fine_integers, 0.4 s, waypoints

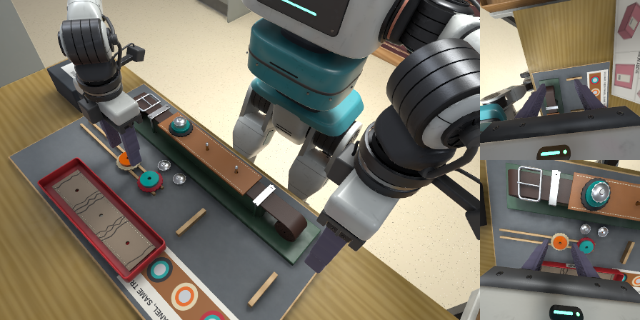R 515 -132 59, 0 0 -100, 2 100 0, 60. L 469 309 202, 0 0 -100, 100 -3 0, 74. Base. Camera 703 304 602, -50 -35 -79, -65 76 7
51514,-13232,5942,-331,-31407,49,5978,46950,30874,20213,22542,21823,-38,7415,0,0,0

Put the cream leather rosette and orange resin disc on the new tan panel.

51435,-13222,3025,-195,-31418,47,5978,46941,30876,20195,22542,21819,-35,7415,-8,-5,0
